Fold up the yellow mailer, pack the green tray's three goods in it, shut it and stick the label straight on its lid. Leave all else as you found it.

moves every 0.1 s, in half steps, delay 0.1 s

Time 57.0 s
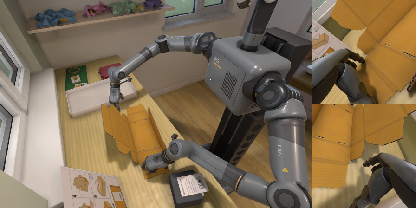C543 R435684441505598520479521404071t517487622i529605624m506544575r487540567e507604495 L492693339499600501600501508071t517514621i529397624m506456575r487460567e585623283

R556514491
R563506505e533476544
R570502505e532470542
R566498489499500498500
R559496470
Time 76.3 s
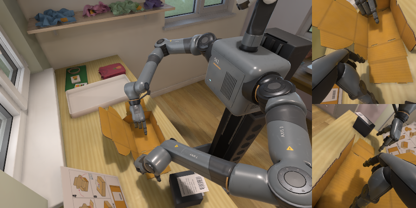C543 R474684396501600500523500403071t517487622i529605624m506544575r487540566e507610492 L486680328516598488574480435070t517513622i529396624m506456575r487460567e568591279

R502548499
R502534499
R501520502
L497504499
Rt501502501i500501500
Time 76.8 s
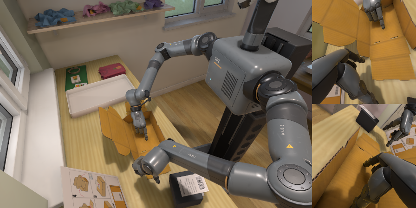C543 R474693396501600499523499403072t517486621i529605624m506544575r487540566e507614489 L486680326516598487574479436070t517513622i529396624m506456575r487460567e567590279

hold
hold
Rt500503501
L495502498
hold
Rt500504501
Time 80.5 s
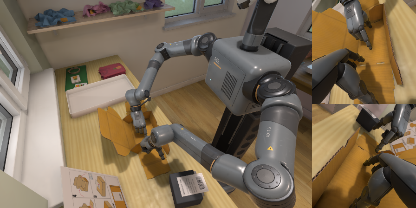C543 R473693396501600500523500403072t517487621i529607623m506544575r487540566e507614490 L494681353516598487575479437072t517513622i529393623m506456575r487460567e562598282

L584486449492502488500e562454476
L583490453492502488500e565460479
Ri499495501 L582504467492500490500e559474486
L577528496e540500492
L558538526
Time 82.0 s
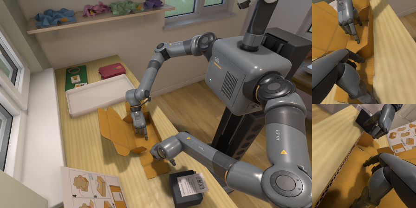C543 R474693395501600499523499403071t517486621i529604624m506544575r487540566e507614489 L504688351528596501572480434070t517513622i529396624m506456575r487460567e567597280

L490512556524496496500i500498499
L501504557508498499500i500497499e484514510
L513504548
L517506534
L510506516
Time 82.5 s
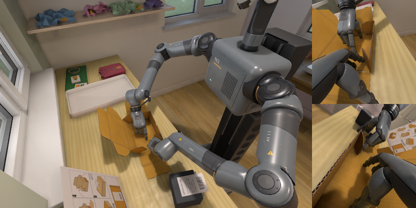C543 R474692395501600499523499403070t517487621i529603624m506544575r487540566e507615489 L502690365530593520574491433071t517513622i529394623m506456575r487460567e563603283

hold
hold
L498502501
Lt500499500i500502500
L488502485t500494502i499507502
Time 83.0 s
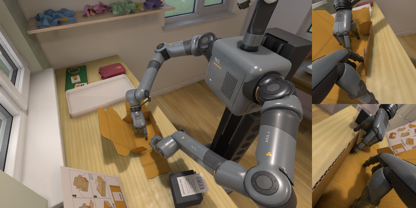C543 R474692395501600499523499403070t517487621i529603624m506544575r487540566e507615489 L504691368530593520574491433071t517513622i529394623m506456575r487460567e563604283

L474504463t500489502i499510502
L477506442t500491501i499509501
L492504431
L504492427506490498500t500498500i500504500
L505476430512478498500t500495501i500506501m500500499r500500499
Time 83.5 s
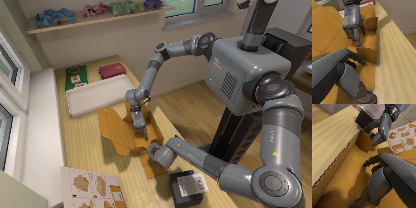C543 R474692395501600499523499403070t517487621i529603624m506544575r487540566e507615489 L501691357530593521574491433055t517502624i528405625m506456575r487460567e565602281

L502462435519466500500t499500500i500501500m500499500r500500499
L500454441523458498500t500497500i500503500m500500499
L473472465525456498500t500492500i499508500m500500498r500500498e533484490
L435502496527456497500t500501500i500499500m500501500r500500499e485514505
L411524513527458497500m500500501r500500501e459536515
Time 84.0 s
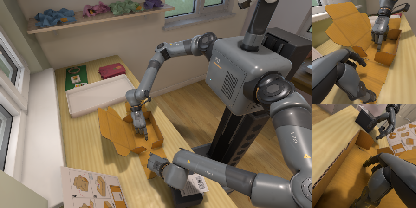C543 R474692395501600499523499403070t517487621i529603624m506544575r487540566e507615489 L498682342518586547593501463045t517496624i527413625m506456573r487460565e580595276

Ri499487503 L408530516525458498500e448538521
L414528516523460498500e438520524
L422524519523464498500e410484534
L433520515519472500500e409466537
L458512500508484499500e447472523
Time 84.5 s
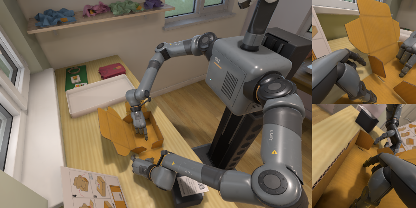C543 R474692395501600499523499403070t517487621i529603624m506544575r487540566e507614489 L478688348501574568600503496052t517500624i528407625m506456575r487460566e564600281

L486508496502494499500e480488509
Le496494501
hold
hold
hold
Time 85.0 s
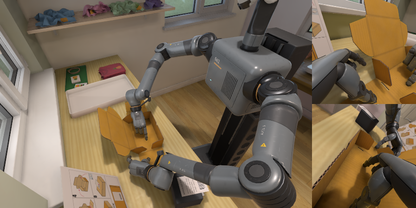C543 R474692395501600499523499403070t517487621i529603624m506544575r487540566e507615489 L473689348496571570600503503052t517501624i528407625m506456575r487460567e557597284

hold
L496502501
hold
L496504501
hold
hold
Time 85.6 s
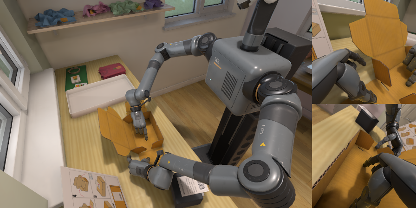C543 R474692395501600499523499403070t517487621i529603624m506544575r487540566e507615489 L473689348496571570600503503052t517501624i528407625m506456575r487460567e557596285

hold
hold
hold
Rt501505501
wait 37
L495506521502500499500
L496510542506502500500
L505508543
L518504534501502502500
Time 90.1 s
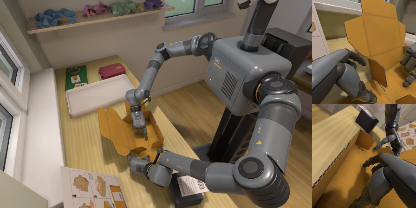C543 R474692395501600499523499403069t517487621i529603624m506544575r487540566e507615489 L473690352496570571600503503052t517501624i528407625m506456575r487460567e554597286

L525500529499502504500
L527502529498500507500
Rt500506501 L516508520493498509500
L506516511487494511500i500501500
L501520508484494514500
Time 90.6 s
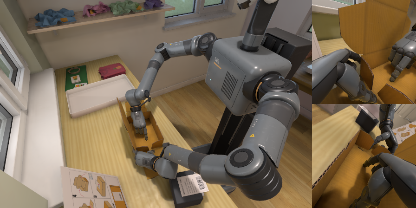C543 R474692395501600499523499403069t517487621i529603624m506544575r487540566e507615489 L478690359492571570600509503053t517501624i528406625m506456575r487460567e549591289

L502524506484494514500i500502500
Rt500505501 Lt496492501i499508501m500500499r500500499
L500522506495498504500t493486501i499514501m500500497r500500497
hold
Lm500500497r500500497
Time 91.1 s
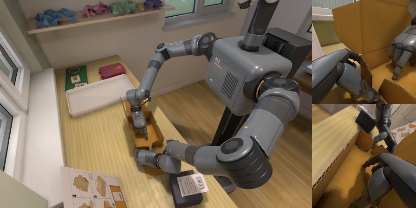C543 R474692395501600499523499403067t517489621i529601625m506544575r487540566e507615489 L479691360483576563598516507051t525501624i528409625m506456574r487460565e544588293

Rt501504501 L497522503t492489500i499509500m500500497r500500497
Lt492490500i499507500m500500497r500500497
Lt492492500i500505500m500500497r500500497
R496516506 Lt492493500i500503500m500500497r500500497
R494508502 Lt492495500i500501500m500500497r500499498
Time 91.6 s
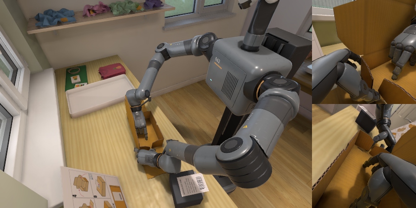C543 R474692395501600499523499403067t517489622i529601625m506544575r487540566e507615489 L479691360484576563599516506050t525501624i527412626m506456569r487460561e544588293

R494490502 Lt492496500i500499500m500500499
R494470502 Lt492497501m500500501r500499502
R494468500t500498501i500497501 Lt491495501i500501500m500500503r500500503
R496484499t500496500i501511498 Lt491495501i500501500m500500504r500501504
Rt499495499i501513497
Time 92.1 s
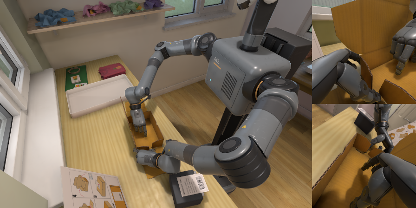C543 R474688395501600500523500403059t517492623i528591627m506544575r487540566e506612490 L478691360484576563599515506053t526502624i527410625m506456568r487459560e544588293

Ri501511497 Lt491496500m500500503r500500502
Lr500500502
Rt500502501i500501500 Lm500500502
R497488503t500513502i499490501
R498466507t500518502i498484501 Li500500499m500500501r500500501
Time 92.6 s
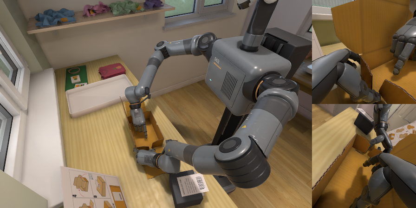C543 R474687395501600500523500403070t517487622i529605624m506544575r487540566e506612491 L478692360484576563599515506053t526502623i527410625m506456572r487459564e544588293

R498450511
R498448513t500510500i499490500e502466518 Lm500500501r500500501
R498448511t500511500i499489500e502466516 Li500500501
R498452513t500513500i499488500e503470516
R504458518502504499500t500511500i499489500
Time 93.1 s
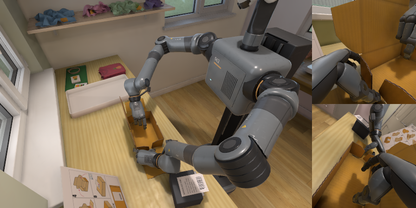C543 R474676397500600500523500403042t517507624i527587625m506544575r487540566e507605495 L478692360484576563599515506053t526502623i528409624m506456573r487459565e544588293

R511466524506510500500t500508500
R522478532511516500500t500506500i500495500
R530488538513522500500t500498499i500496499 L501520504
R534496541515526499500t501509498i499485497m500500498r500500498
R536498542515528501500t500502499i500497499m500501500r500500501
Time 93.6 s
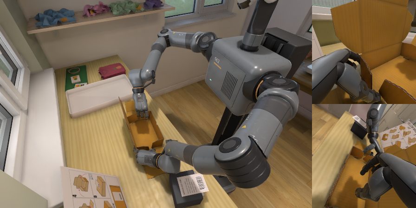C543 R479666405500600507512507401021t517521624i526572625m506544575r487540566e512597503 L478692360484576563599515506053t526502623i528409625m506456574r487459565e544588293

R536504536515524501500t501512498i500492498m500500498r500500499
R535510528515518499500t499498501i500506502m500500501r500500501
R535518520512512498500
R534526511510504499500
R527532505508500499500i500502500
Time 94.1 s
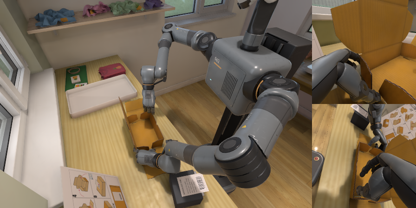C543 R490667414502598520492520402015t517525623i525568625m506544574r487540566e518592509 L478692360484576563599515506053t526502623i528409625m506456574r487459565e544588293

R518538502506500500500t500499500
R507542502504500499500
R500544500
R489534498
R476516492
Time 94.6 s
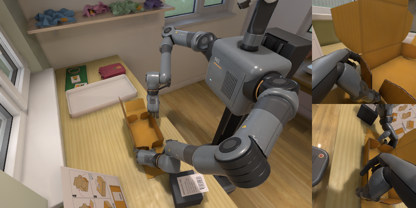C543 R494677415503597524492525403018t517523624i526570625m506544575r487540567e518598508 L478692360484576563599515506053t526502623i528409625m506456574r487459565e544588293

R464504487
R461502486
R471502491
hold
R500500500i500505501
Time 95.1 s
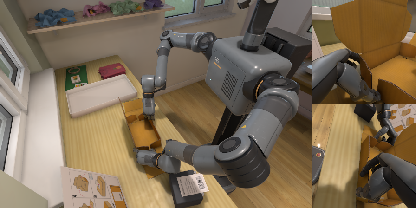C543 R488679413503597524493525403016t517523624i525567624m506544575r487540567e515601505 L478692360484576563599515507053t526501623i528408625m506456574r487459565e544588294

R517498507
R524488508e509476514
R518470508i500500499e508472512
R498454505494498500500i500499500e512466515
R476448504485496499500i500499500
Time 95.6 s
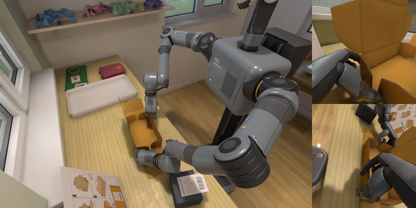C543 R492677414503597524492524403019t517523624i526571625m506544575r487540567e516597507 L478692360484576563599516507052t527501623i528408625m506456574r487459565e544588293

R455448505475492501500
R441452508466490499500
R449468505470492500500
R472486504
R492500501496500499500
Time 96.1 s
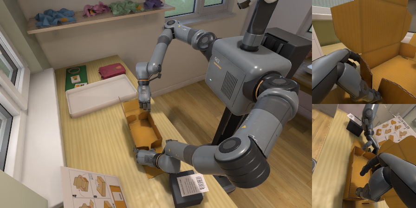C543 R482663415501600504498504400018t517523624i526570625m506544575r487540567e521588511 L478692360484576563599516507052t527501623i528408625m506456574r487459565e544588293

R497502499
R497502499500500500500
R479500524496492499500
R447494561484480497500
R426488586475474496500
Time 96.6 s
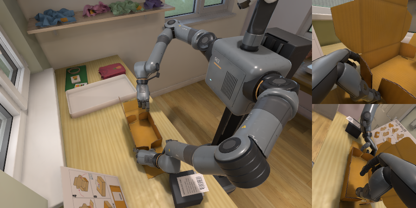C543 R480662417501600499501499400018t517523624i526570625m506544575r487540567e522587512 L478692360484576563599516507052t527501623i528408625m506456574r487459565e544588294

R420484592471470496500
R426496590468472494500
R435512587463480492500
R449536582458488489500
R459554581455494488500
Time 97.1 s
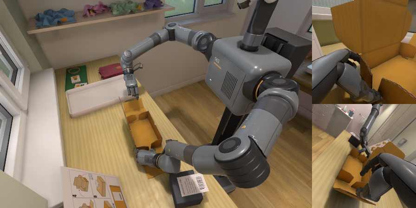C543 R461660439507596472523471407018t517523624i526570625m506544575r487540567e522594512 L478692360484576563599516507052t527501623i528408625m506456574r487459565e544588293

R475552560464498489500
R489532529483500493500
hold
hold
hold
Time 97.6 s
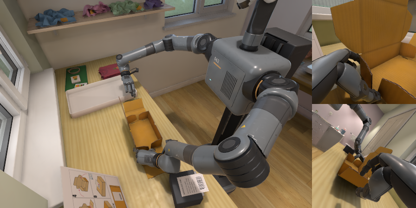C543 R456668451514585449522447418018t517523624i526570625m506544575r487540567e518607506 L478692360484576563599515507052t527501623i528408625m506456574r487459565e544588293

R485526499488496496500e487548469
R478550493476494494500e471576436
R492552477483496493500e480558450
R506528462e501528485
R514498457503500501500e520512514
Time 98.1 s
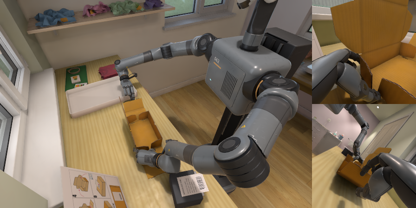C543 R454675448518578441523438425018t517523624i526570625m506544575r487540567e515618498 L478692360484576563599515507053t527501623i528408625m506456574r487459565e544588293

R516476454505500502500
R515470452507500502500
R516474450506500500500
R518478449506500500500
R519482446505500502500
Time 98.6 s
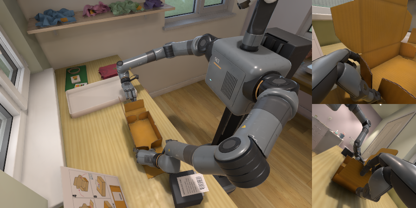C543 R459670436518581444524442422018t517523624i526570625m506544575r487540567e519617502 L478692360484576563599515507052t527501623i528408625m506456574r487459565e544588294

R518488445505500502500
R518492445507502502500i500501500e500488506
R518498445507502502500e497488503
R517504447510500503500
R512510462517500505500i500502500
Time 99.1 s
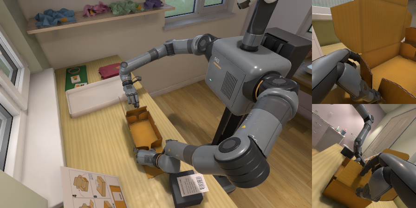C543 R464667421516585450524447419017t517523624i526569625m506544575r487540567e520614505 L478692360484576563599516507052t527501623i528408625m506456574r487459565e544588294

R505516479524500508500
R501524491524500508500
R499532498521500505500
R498536501517500505500
R497534497512500504500
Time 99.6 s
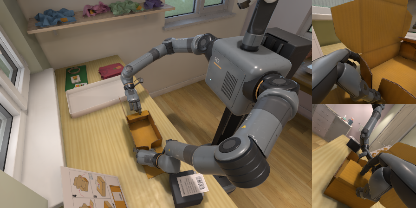C543 R467672416511594466527465410019t517523624i526572625m506544575r487540567e518612504 L478692360484576563599516507052t527501623i528408625m506456574r487459565e544588294

R499532496512500504500i500498500
R498530494514500504500
R499526492515500505500i500497500
R500524494515500505500
R501516496
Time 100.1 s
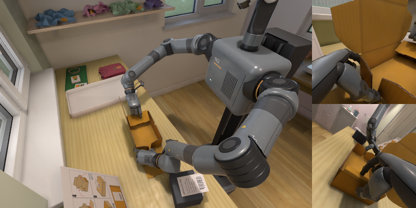C543 R467680415507597478528477407018t517522624i526571625m506544575r487540567e516612502 L478692360484576563599516507052t527501623i528408625m506456574r487459565e544588294

hold
hold
hold
Rt501507499i500493499m500500499r500500499
R499502503497500499500m500500498r500500498
R499504504t501507499
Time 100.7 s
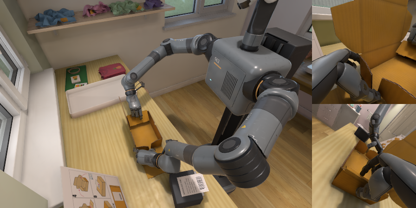C543 R467681415506598482529481406018t517522624i526569625m506544575r487540567e515612502 L478692360484576563599516506052t527501623i528408625m506456574r487459565e544588294

R497504503t501508499i500494499m500500498r500500498
R497502503t501509498i499493498m500500498r500500498
R497502503t501509498i499491497m500500498
Rt501510498i499490497m500500498r500501498
R497502503t501510498i499490497m500500498
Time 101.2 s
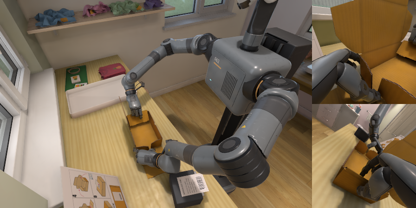C543 R467682416506598481528480406011t516527623i525566624m506544571r487540563e516612502 L478692360484576563599516506052t527501623i528408625m506456574r487459565e544588294

R497502503502500499500t501510498i499490497e496492499
R497502503504500501500t501510497i499490497m500500499r500500499
R496502501t502510498i499488497m500500499
R497502503504498501500t502511497i499487496r500500499
R497502503507498502500t502512497i499485495m500500498r500500499
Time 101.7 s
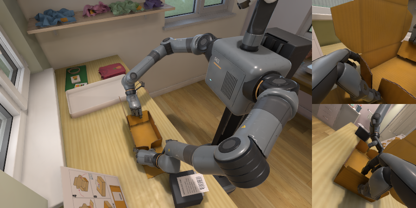C543 R467682417506598482528482406006t516531622i525563624m506544569r487541561e515611502 L478692360484576563599516506052t527501623i528408625m506456574r487459565e544588294

R496502501508500504500t502513496i499483494r500500498
R494504502510500503500t502514496i499482494
R497506503510500503500t502515495i499482493m500500499r500501499
R497508503510500503500t502516495i499481493r500501499
R496510501510500503500t502517495i498480492
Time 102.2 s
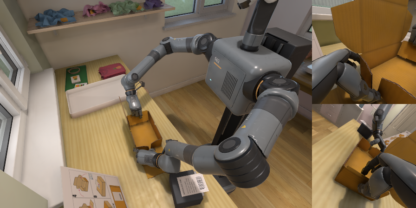C543 R467682417504599489529488405004t517533622i525562624m506544567r487541559e514610502 L478692360484576563599516506052t527500623i528408625m506456574r487459565e544588294

R496510501509500501500
R496512501t502517494i498479491m500501499r500500499
R496512501503500501500t502518493i498478490m500501498
hold
Rt503519493i498477490r500500499
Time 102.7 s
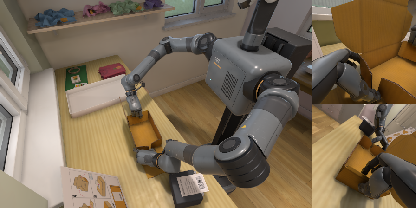C543 R467683417502600495529494404002t516534622i525561624m506545566r487542558e514609501 L478692360484576563599516506052t527500623i528407625m506456574r487459565e544588294

Rt503520492i498476489m500500499
hold
R496510501502498499500
R496514501
R496518501504500501500
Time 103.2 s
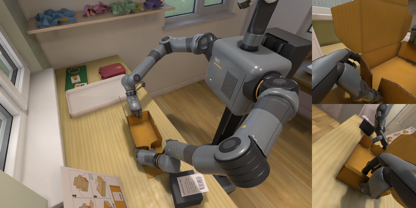C543 R467683417502600495529495404001t516535622i525560624m506545564r487542557e514609501 L478692360484576563599516506052t527500623i528407625m506456574r487459565e544588294

R497522499507500502500
R497526499509498501500
R497528499509498501500t503519493i498478490m500500499r500501499
R499530498509500501500
R499532498509500501500
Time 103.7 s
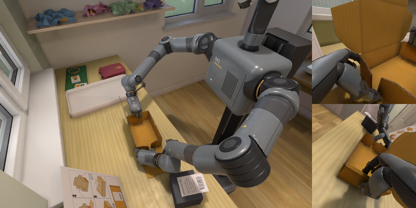C543 R467684417500600501529501404000t516537621i525558623m506545563r486542557e513609500 L478692360484576563599516506052t526500624i528407625m506456574r487459565e544588294

R497532499
hold
R498530501
hold
hold
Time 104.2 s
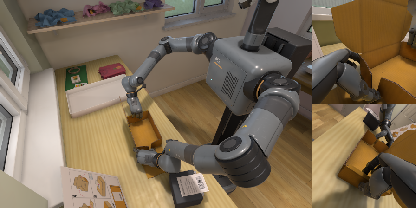C543 R467685417498600505529505404000t516536621i524555622m506546561r486543556e512609500 L478692360484576563599516506052t526499624i528407625m506456574r487459565e544588294

hold
R497532499i499484492
R499534496498498494500t503517494i499486493
R501538496494498494500t503516494i499488494
R501540496492500494500t503515495i499489495
Ri499491496
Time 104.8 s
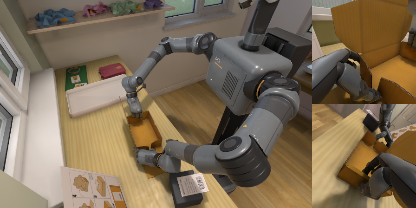C543 R467685417498600502529502404000t516533622i524553621m506545560r486543556e512609499 L478692360484576563599516507051t526499624i528406625m506456574r487459565e544588294

R499540498498500494500t503516495
Ri499493497
hold
hold
R500542500i499494498
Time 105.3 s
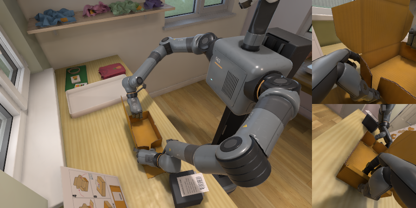C543 R467685416498600500529501404000t516532622i524552621m506545559r486543556e513610500 L479692360483576563598516506051t526499624i528407625m506456574r487459565e544588294

R500544500
R500544500t502516495
hold
hold
L491506499499500498500
